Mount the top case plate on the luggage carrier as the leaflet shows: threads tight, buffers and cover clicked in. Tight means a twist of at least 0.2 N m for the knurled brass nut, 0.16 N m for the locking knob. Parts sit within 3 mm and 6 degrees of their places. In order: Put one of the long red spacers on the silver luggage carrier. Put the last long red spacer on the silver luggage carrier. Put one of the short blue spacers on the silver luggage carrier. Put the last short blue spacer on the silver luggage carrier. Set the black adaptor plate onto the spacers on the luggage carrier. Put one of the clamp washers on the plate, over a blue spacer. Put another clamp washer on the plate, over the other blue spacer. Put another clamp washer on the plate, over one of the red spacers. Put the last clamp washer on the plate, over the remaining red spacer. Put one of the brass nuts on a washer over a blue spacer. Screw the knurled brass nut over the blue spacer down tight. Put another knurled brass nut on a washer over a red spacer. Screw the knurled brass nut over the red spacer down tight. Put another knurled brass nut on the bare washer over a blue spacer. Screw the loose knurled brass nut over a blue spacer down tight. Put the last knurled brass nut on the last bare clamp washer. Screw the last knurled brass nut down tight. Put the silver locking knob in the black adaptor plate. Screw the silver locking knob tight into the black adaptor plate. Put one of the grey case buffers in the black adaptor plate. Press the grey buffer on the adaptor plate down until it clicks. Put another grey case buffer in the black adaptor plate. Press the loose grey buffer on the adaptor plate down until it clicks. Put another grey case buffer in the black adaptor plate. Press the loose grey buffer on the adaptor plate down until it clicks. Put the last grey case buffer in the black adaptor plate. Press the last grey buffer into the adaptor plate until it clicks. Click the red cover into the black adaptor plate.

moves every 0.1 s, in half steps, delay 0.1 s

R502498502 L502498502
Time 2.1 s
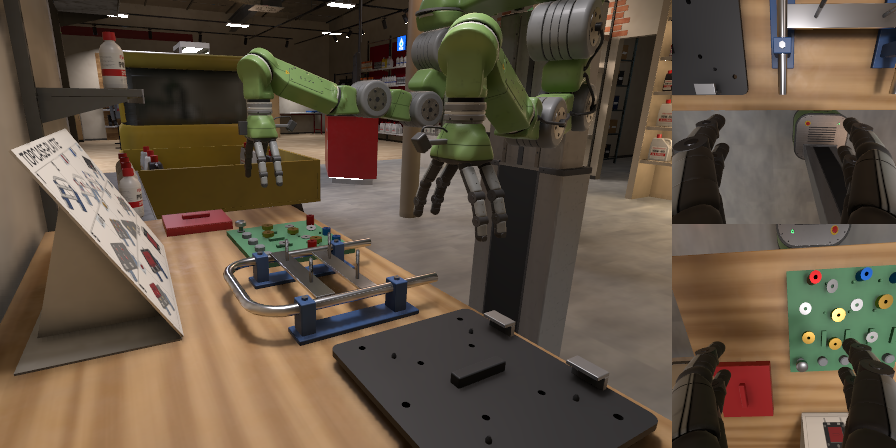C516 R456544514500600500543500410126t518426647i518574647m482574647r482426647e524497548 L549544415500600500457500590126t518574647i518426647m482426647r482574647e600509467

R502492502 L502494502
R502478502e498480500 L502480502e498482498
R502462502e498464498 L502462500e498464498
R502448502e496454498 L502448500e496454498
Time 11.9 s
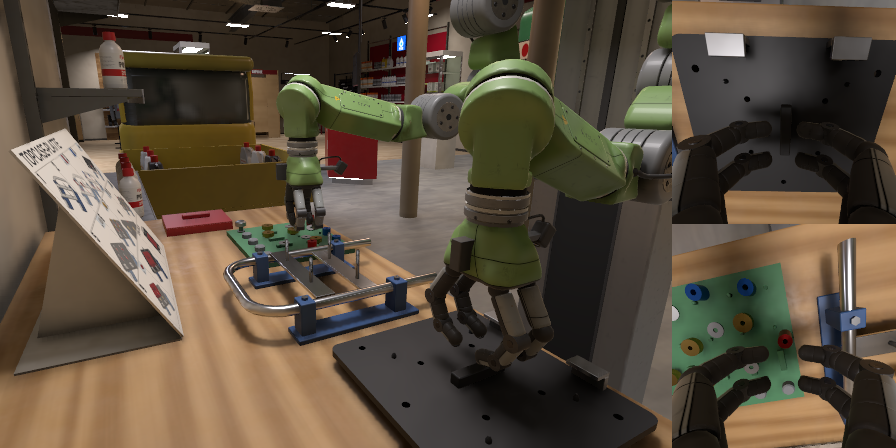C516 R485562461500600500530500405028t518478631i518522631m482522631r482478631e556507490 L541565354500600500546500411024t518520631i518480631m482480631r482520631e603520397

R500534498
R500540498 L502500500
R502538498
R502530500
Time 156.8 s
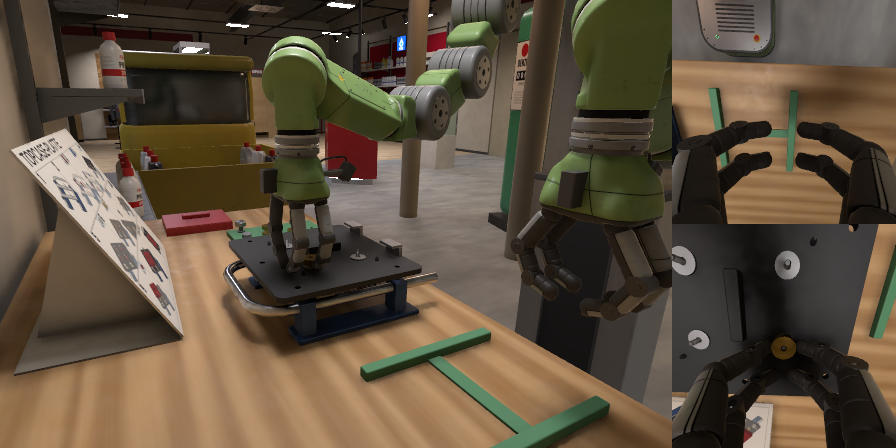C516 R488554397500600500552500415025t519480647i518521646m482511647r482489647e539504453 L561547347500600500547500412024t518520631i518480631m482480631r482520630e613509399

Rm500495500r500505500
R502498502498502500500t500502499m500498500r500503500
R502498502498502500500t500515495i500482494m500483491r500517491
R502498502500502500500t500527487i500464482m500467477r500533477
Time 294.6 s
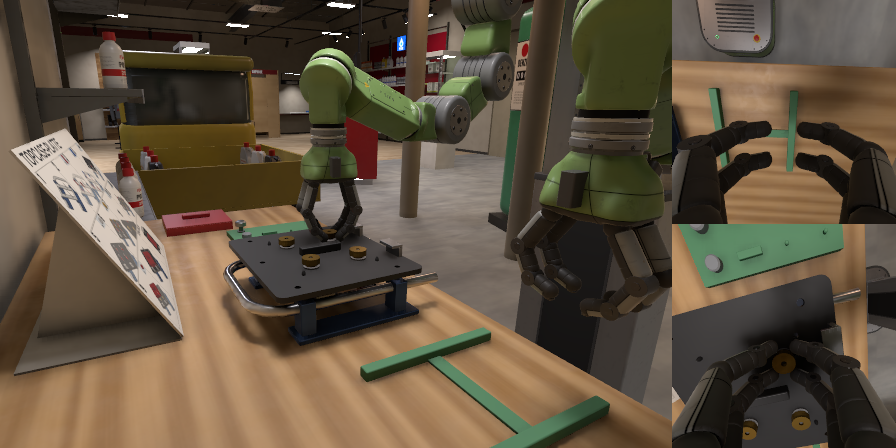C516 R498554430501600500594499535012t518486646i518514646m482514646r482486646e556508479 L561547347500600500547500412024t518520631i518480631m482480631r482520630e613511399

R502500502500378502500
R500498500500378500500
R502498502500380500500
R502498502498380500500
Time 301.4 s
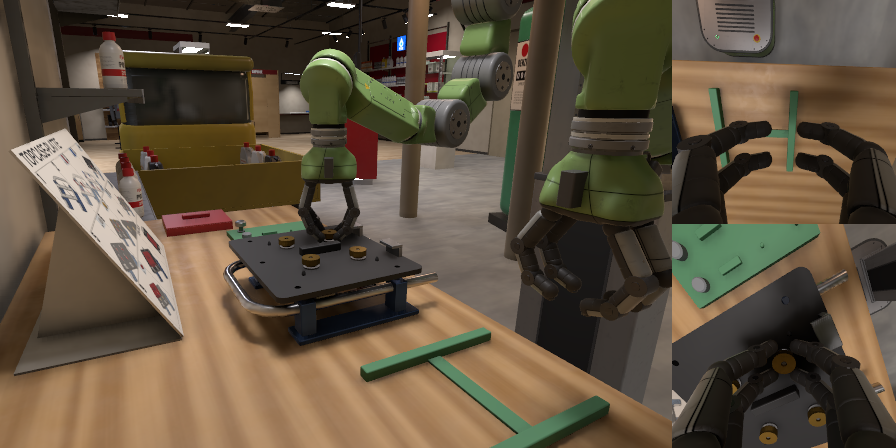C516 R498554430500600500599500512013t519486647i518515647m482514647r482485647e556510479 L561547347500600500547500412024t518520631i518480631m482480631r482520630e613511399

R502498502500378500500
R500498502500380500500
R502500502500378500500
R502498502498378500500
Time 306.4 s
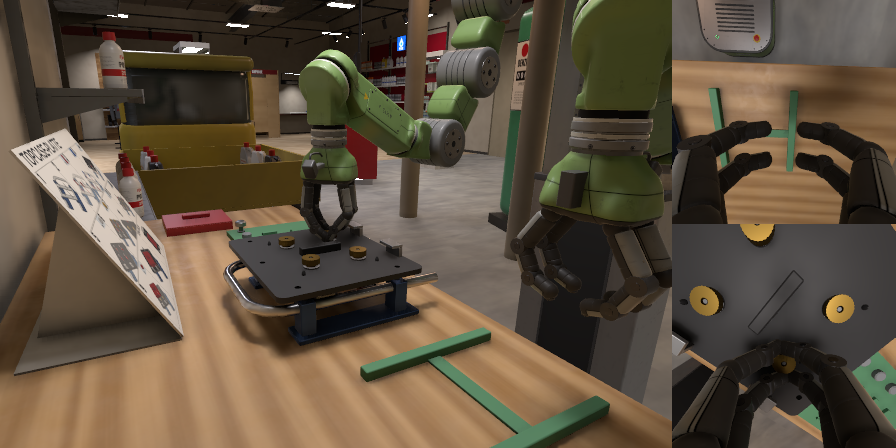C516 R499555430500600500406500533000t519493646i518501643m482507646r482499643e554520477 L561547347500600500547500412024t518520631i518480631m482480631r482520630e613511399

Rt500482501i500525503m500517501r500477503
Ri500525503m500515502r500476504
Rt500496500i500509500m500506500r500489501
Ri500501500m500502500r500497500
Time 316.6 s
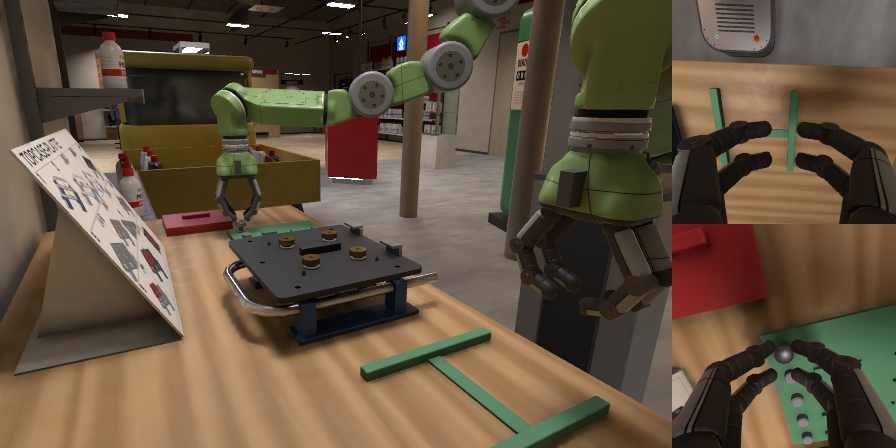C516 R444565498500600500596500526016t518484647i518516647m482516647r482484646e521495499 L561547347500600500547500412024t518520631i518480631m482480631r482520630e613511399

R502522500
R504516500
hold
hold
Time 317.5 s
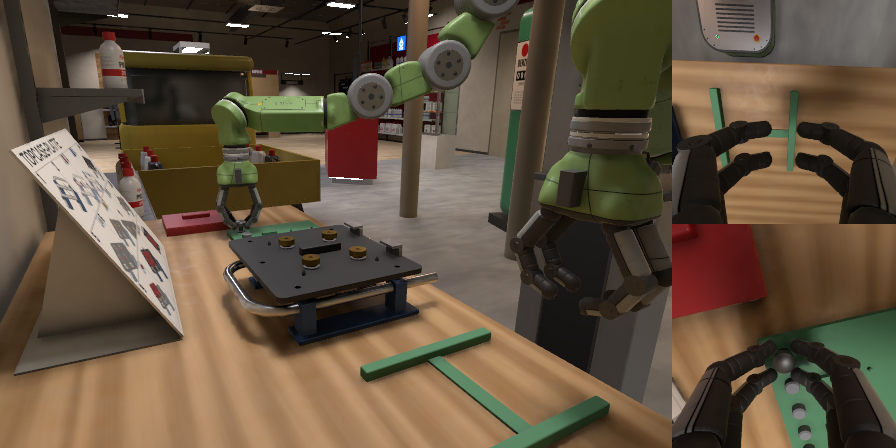C516 R444569498500600500596500526010t518487647i518513647m482514647r482485647e521496499 L561547347500600500547500412024t518520631i518480631m482480631r482520630e613511399

Rt500506500i500494500m500494500r500506500
Rt500506500i500494500m500494500r500506500
Rt500506500i500494500m500494500r500506500
Rt500502499i500498499m500497499r500504499
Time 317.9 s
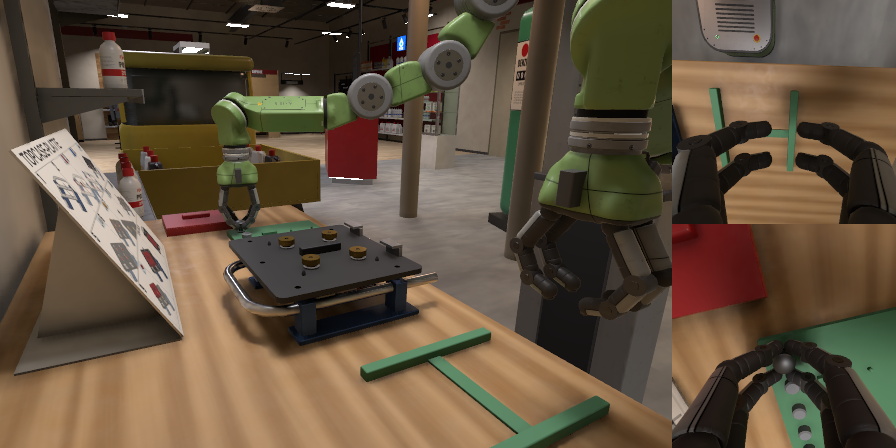C516 R444569498500600500596500526000t518493647i518508648m482508647r482491647e521496499 L561547347500600500547500412024t518520631i518480631m482480631r482520630e613511399

Rt500506498i500492497m500492497r500508497
Rt500509496i500486494m500487495r500512495
Rt500512495i500483492m500485493r500515493
R502494498
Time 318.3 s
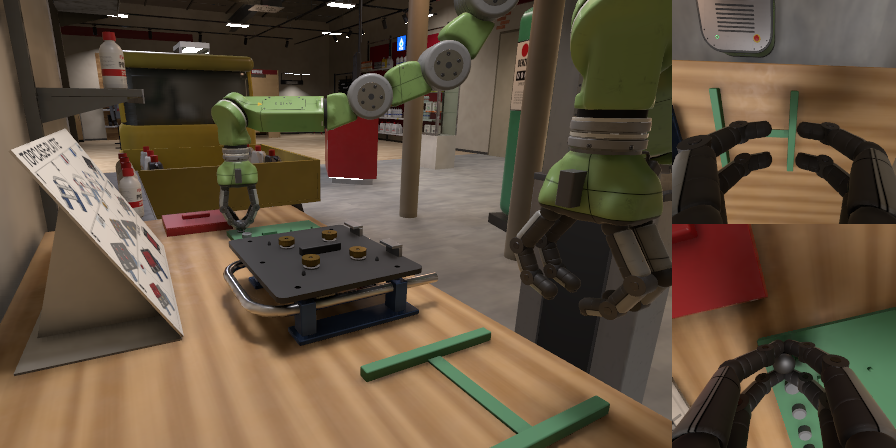C516 R444569498500600500596500526000t518494647i518506647m482506647r482494647e521496499 L561547347500600500547500412024t518520631i518480631m482480631r482520630e613511399

R505478492500494500500t500510495i500485493r500513494
R510460481500486500500i500486493m500487494
R519456452500466500500
R528460422500446500500i500485492
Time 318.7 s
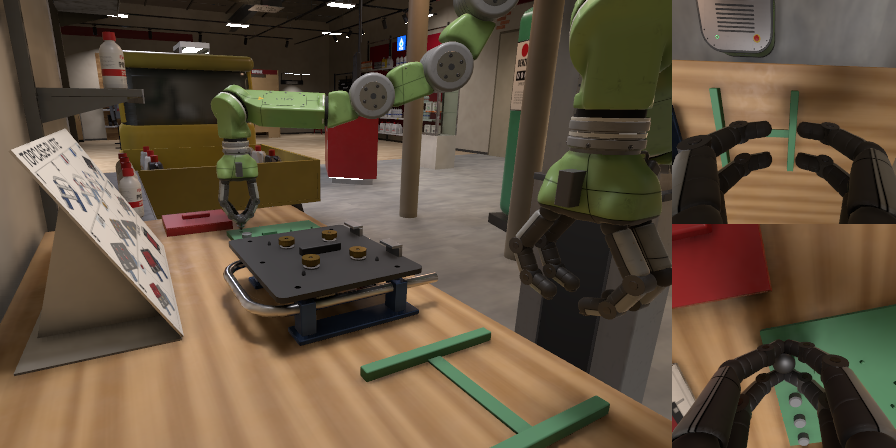C516 R445564495500600500594500533000t519495647i518506647m482505647r482494647e522496499 L561547347500600500547500412024t518520631i518480631m482480631r482520630e613511399

R531462409500438500500t500510495m500487493r500514493
R531462407500436500500
R531462407500436500500i500485493
R531464407498436498500
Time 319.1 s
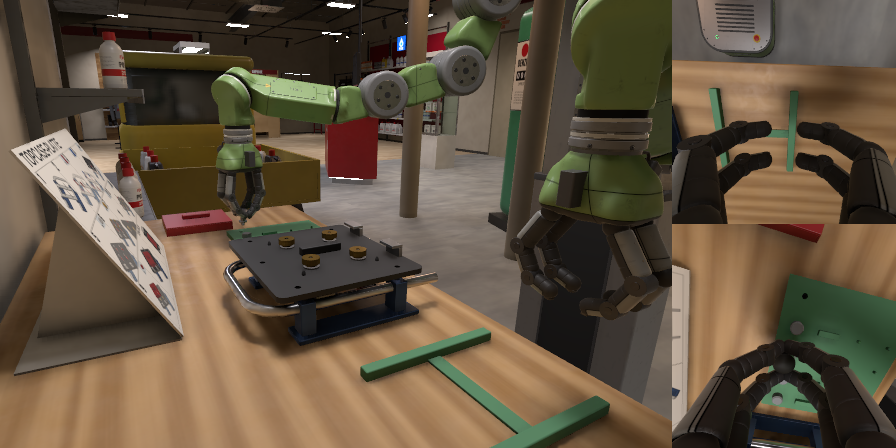C516 R451555473499600500566500575000t519495647i518506647m482505646r482494646e528495489 L561547347500600500547500412024t518520631i518480631m482480631r482520630e613511399

R533466409498436498500
R533468407500434500500
R534472403500434500500
R534476397500432500500
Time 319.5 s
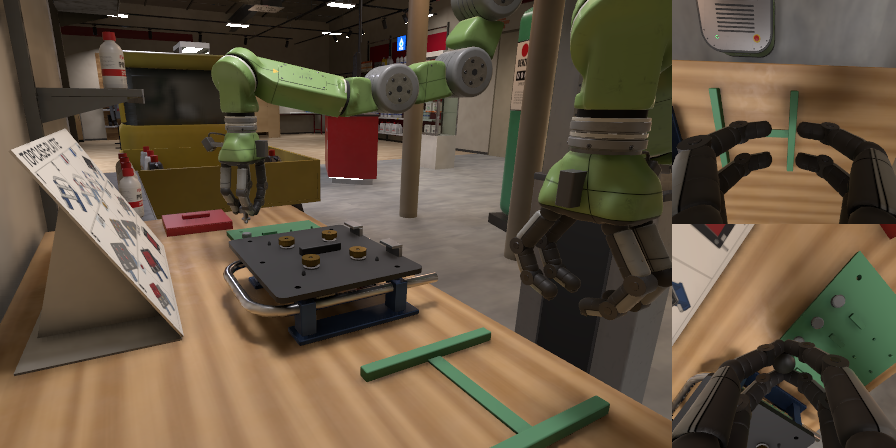C516 R458549454499600500524500597000t519495647i518506647m482505646r482494646e530492481 L561547347500600500547500412024t518520631i518480631m482480631r482520630e613511399

R537482393498430498500
R537490391498428498500
R537492389498426500500
R539496387500426500500
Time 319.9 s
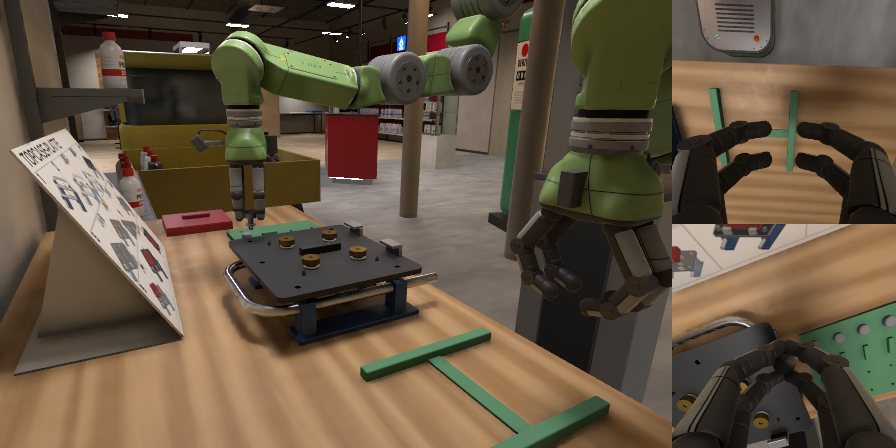C516 R464547433500600500479500598000t519495647i518506647m482505646r482494646e531489473 L561547347500600500547500412024t518520631i518480631m482480631r482520630e613511399

R539498387498426500500
R537500393498430500500
R531506413498446502500
R523510434498462502500
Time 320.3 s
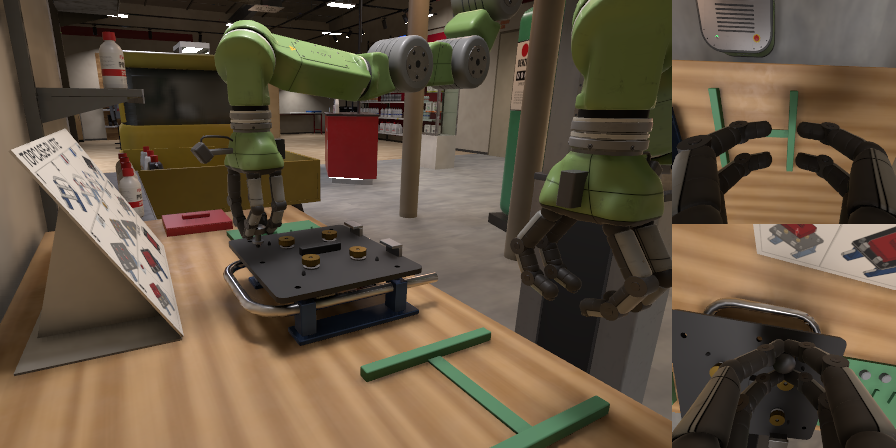C516 R471547410500600501433500574000t519495647i518506647m482505646r482494646e531483460 L561547347500600500547500412024t518520631i518480631m482480631r482520630e613511399

R513508465498480500500
Re499486494
hold
hold
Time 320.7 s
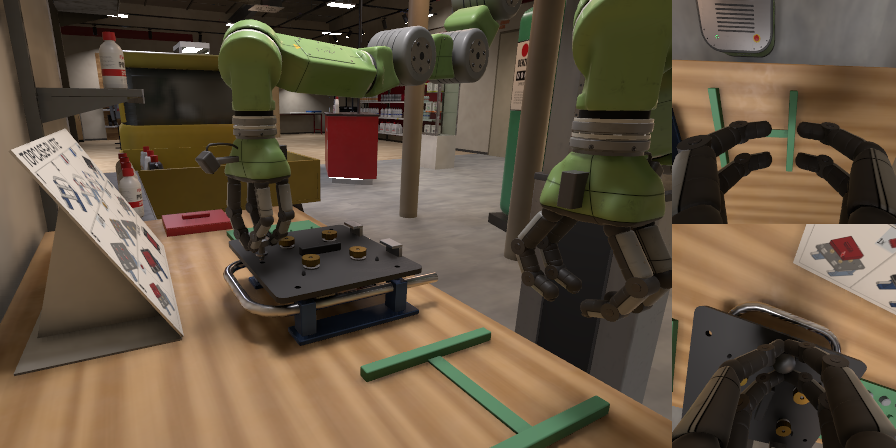C516 R473549403500600501424500565000t519495647i518506647m482505646r482494646e531480454 L561547347500600500547500412024t518520631i518480631m482480631r482520630e613511399

hold
hold
R500498504
hold
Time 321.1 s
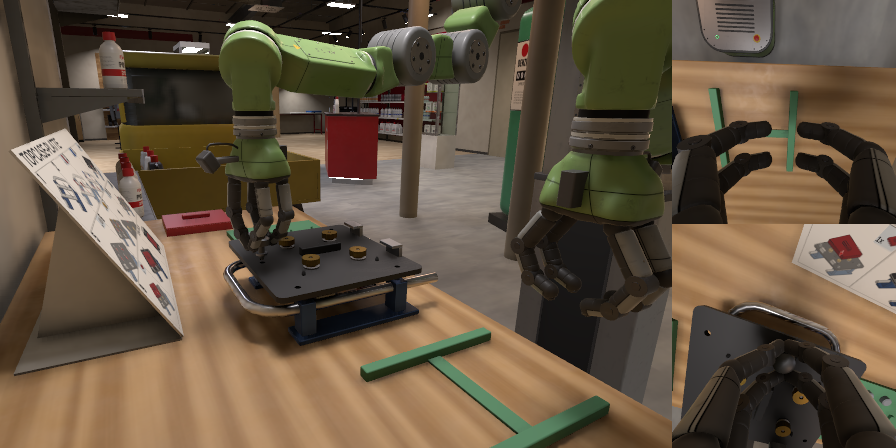C516 R473549403500600500424500565000t519495647i518506647m482505646r482494646e531480455 L561547347500600500547500412024t518520631i518480631m482480631r482520630e613511399

R501498506
hold
hold
R502498502
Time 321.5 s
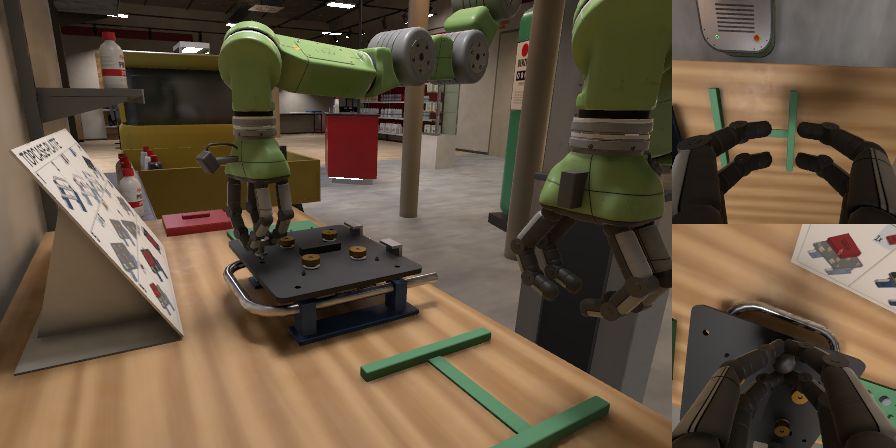C516 R473549404500600500424500565000t519495647i518506647m482505646r482494646e531481455 L561547347500600500547500412024t518520631i518480631m482480631r482520630e613511399

R502500500
R502502500
R504504502
R504508502
R502506502
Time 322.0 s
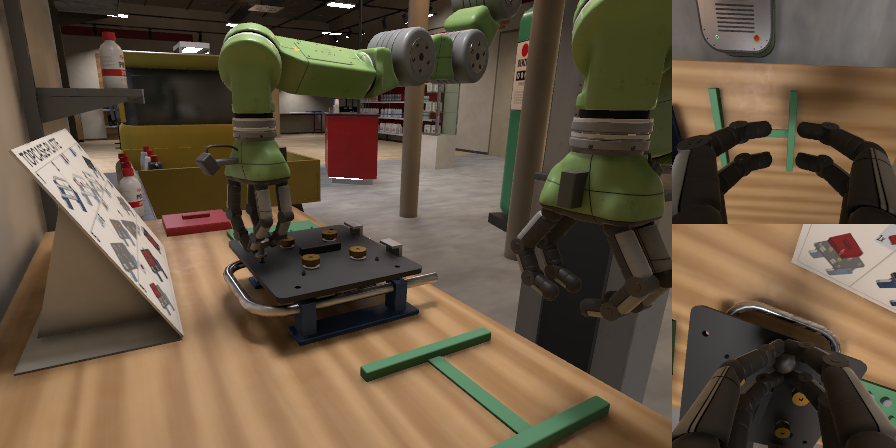C516 R473550403500600500424500565000t519495647i518506647m482505646r482494646e531481455 L561547347500600500547500412024t518520631i518480631m482480631r482520630e613511399

R502502504
hold
Rt500509496i500487494m500488495r500511495
Rt500507497i500489495m500490496r500509496
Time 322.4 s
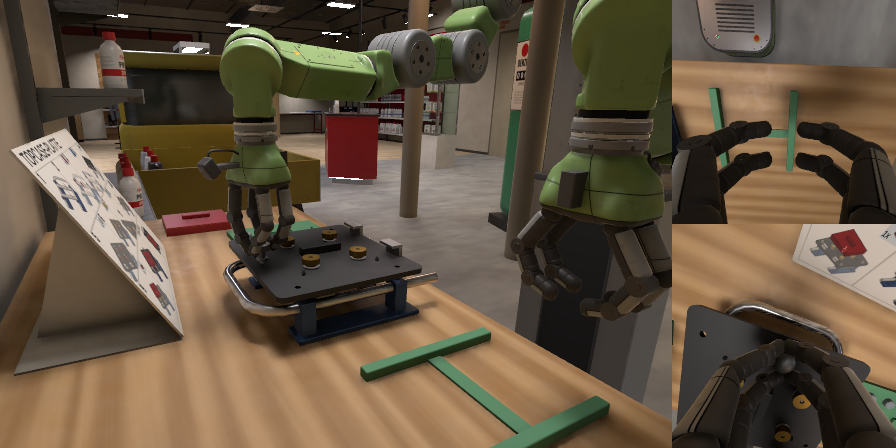C516 R473551403500600500424500565000t519495647i518506647m482505646r482494646e531481455 L561547347500600500547500412024t518520631i518480631m482480631r482520630e613511399

Rt499510495i500485493m500487494r500513494
Rt499511495i500484492m500485493r500514493
R500500502500526500500i500483492r500515493
R500500502500572500500
R502498504500608502500t500511495i500484492m500486493r500514493
R502500502500620502500t500512494i500483491m500484492r500515492
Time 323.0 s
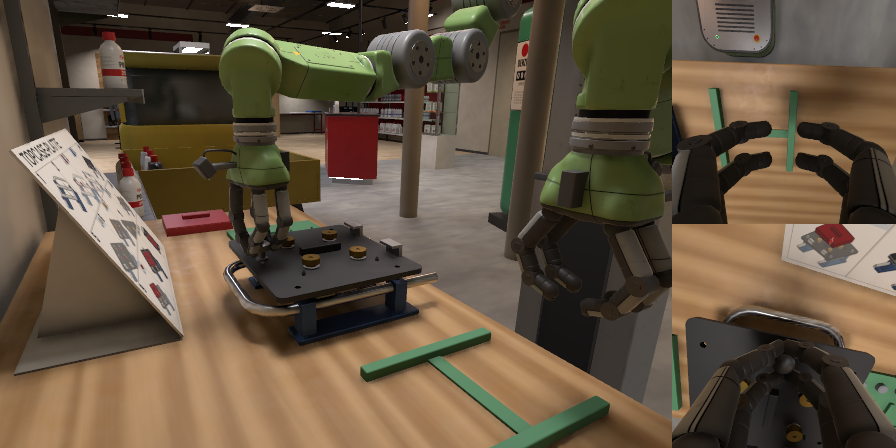C516 R473551403500600500441500581000t518495647i518506647m482505647r482494646e531482455 L561547347500600500547500412024t518520631i518480631m482480631r482520630e613511399

R502500502500622500500t500513493i500482490m500483491r500517491
R502498502498622500500t500515492i500479489m500480489r500519490
R500498504500620500500
R500498504500620500500
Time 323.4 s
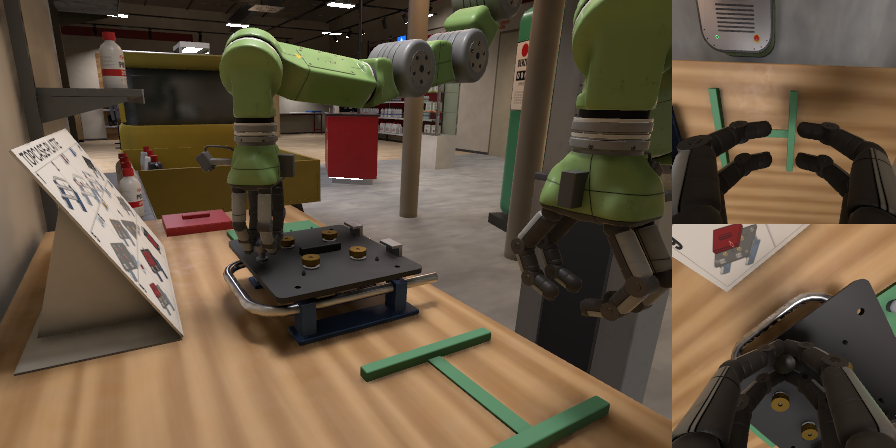C516 R473551403500600500524500597000t519495647i518506647m482505647r482495646e531486455 L561547347500600500547500412024t518520631i518480631m482480631r482520630e613511399

R500498502500622500500
R502498502500622500500
R500498504500622500500
R500498504500622500500
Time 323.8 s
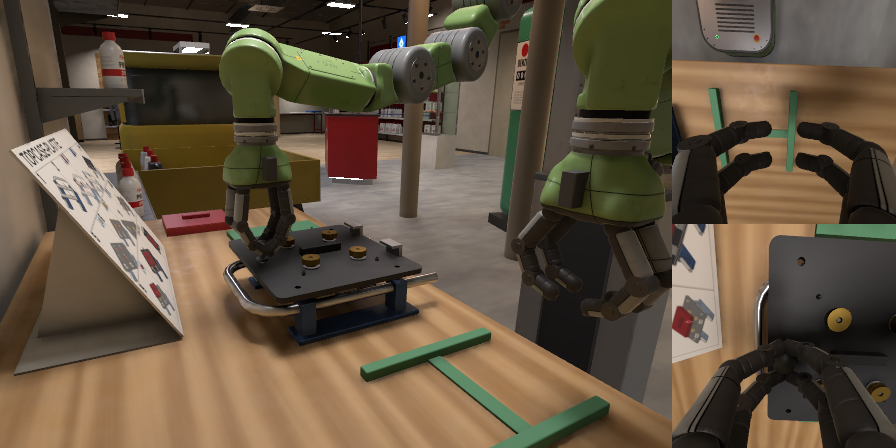C516 R473551403500600500590500544000t519495647i518505647m482505646r482495646e531488455 L561547347500600500547500412024t518520631i518480631m482480631r482520630e613511399

R502498502500622500500
R502500502500620500500
R502500504500622500500
R500498504500622500500
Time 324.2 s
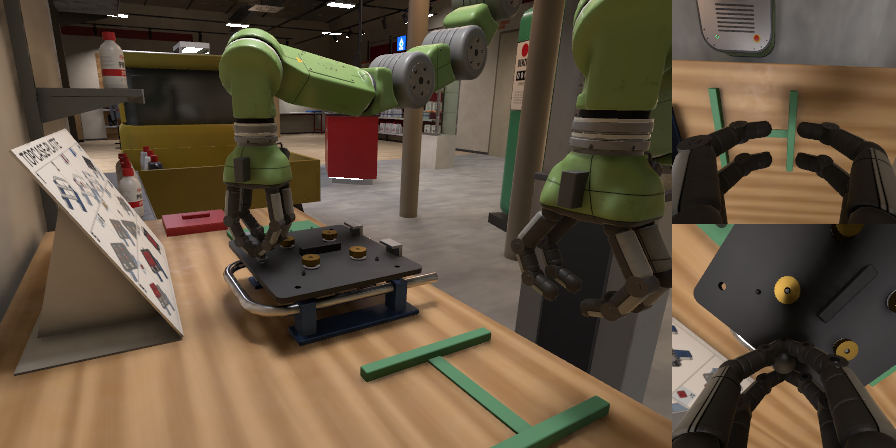C516 R473551403500600500586500449000t519495647i518506647m482505646r482495646e531491455 L561547347500600500547500412024t518520631i518480631m482480631r482520630e613511399

R500498504500622500500
R502498504500620500500
R502498502500622500500
R502500502498622500500
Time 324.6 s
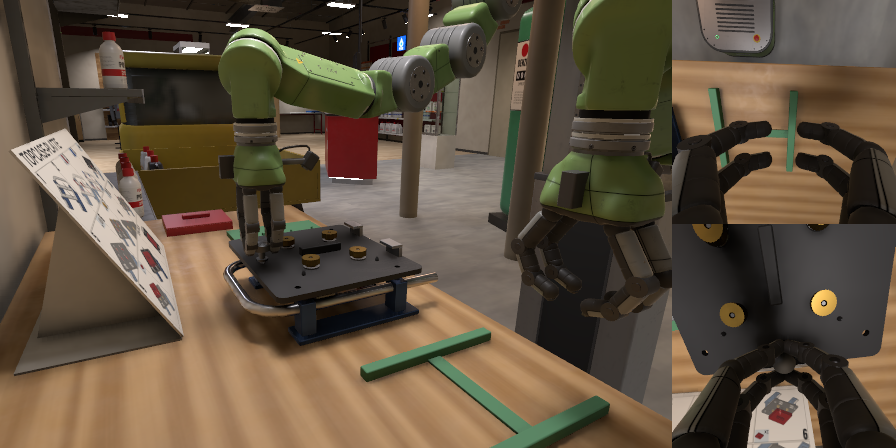C516 R473551403500600500526500404000t519495647i518506647m482505646r482495646e531492455 L561547347500600500547500412024t518520631i518480631m482480631r482520630e613511399

R502498504498622500500
R502498504500620500500
R500500502500620500500
R502498502500622500500
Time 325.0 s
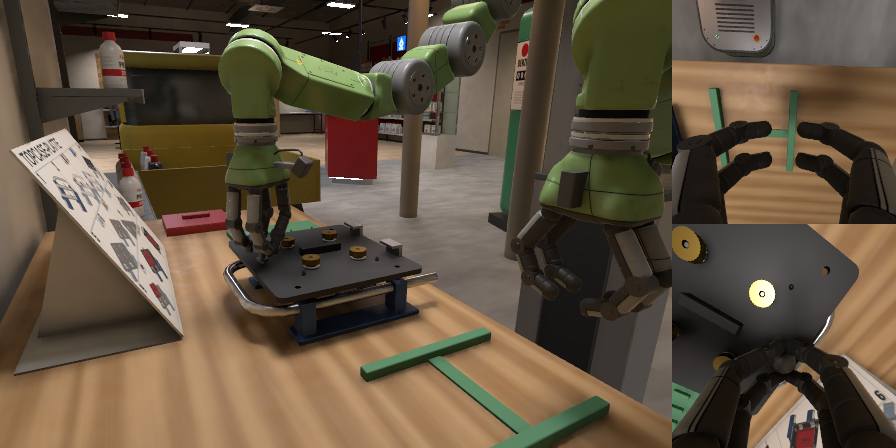C516 R473551403500600500434500425000t519495647i518505647m482505646r482495646e531493455 L561547347500600500547500412024t518520631i518480631m482480631r482520630e613511399

R502498504500596500500
R502498504500548500500
hold
hold
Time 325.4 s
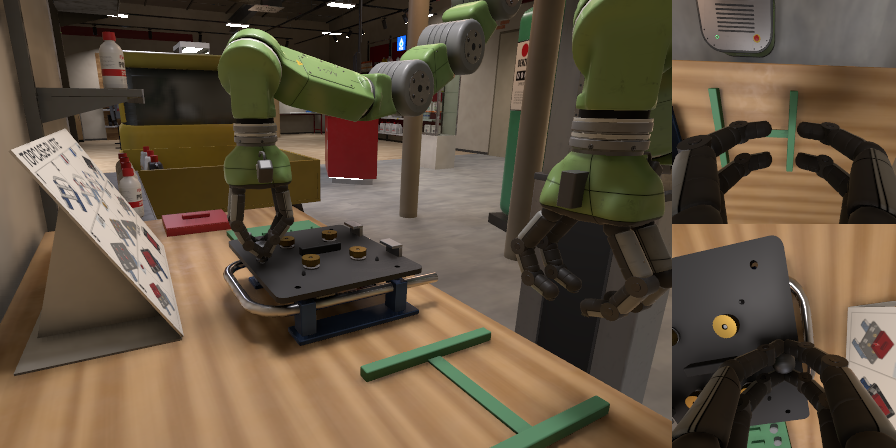C516 R473551403500600500405500470000t519495647i518505647m482505646r482495646e531494455 L561547347500600500547500412024t518520631i518480631m482480631r482520630e613511399

Rt499511495i500485492m500486493r500513493
hold
Rt500509495i500487493m500488494r500512494
R502498502500496500500t500502498i500495497m500496497r500504498
R502498502500494500500t500494499i500505499m500505499r500495500
R502496502500492500500t500491500i500508500m500508500r500492500
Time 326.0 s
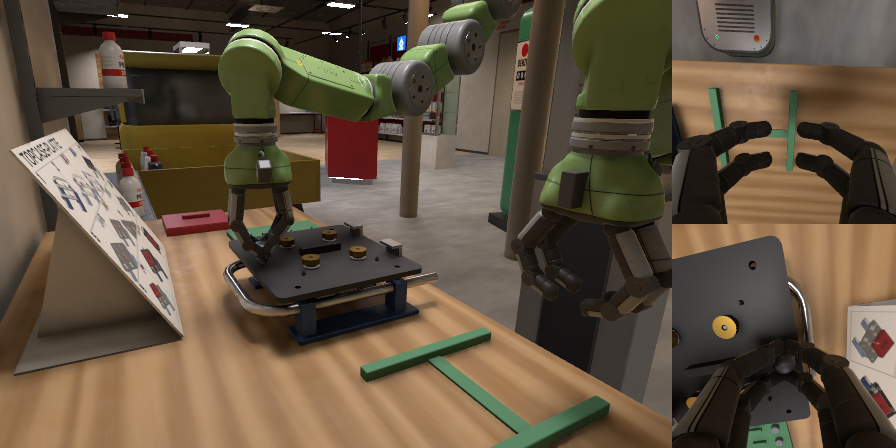C516 R473551403500600500405500468000t519494647i518506646m482506646r482494646e531494455 L561547347500600500547500412024t518520631i518480631m482480631r482520630e613511399

R502496504500466500500i500508501
R502498504500424500500i500507501m500505501r500493501
R502500502500394500500i500503500r500497500
R502498502500384500500i500501500r500499500
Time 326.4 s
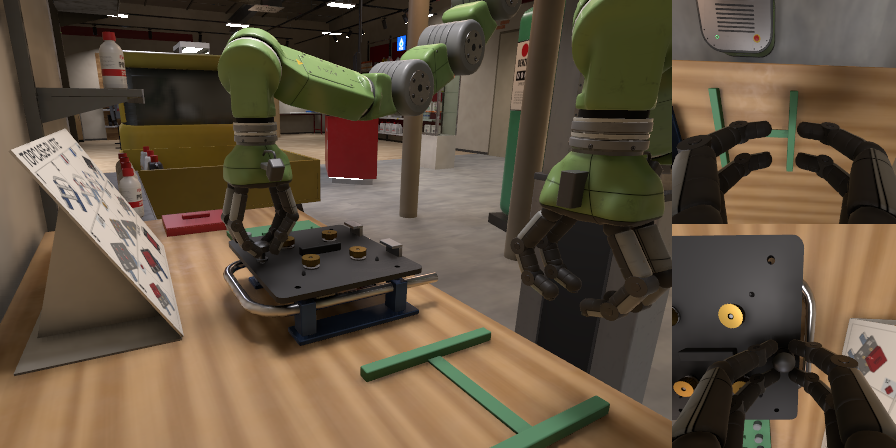C516 R473551403500600500423500436013t519486647i518514647m482513646r482486646e531493455 L561547347500600500547500412024t518520631i518480631m482480631r482520630e613511399

R502498502500382500500
R502498504500382500500
R502498502500382500500
R502498502500382500500
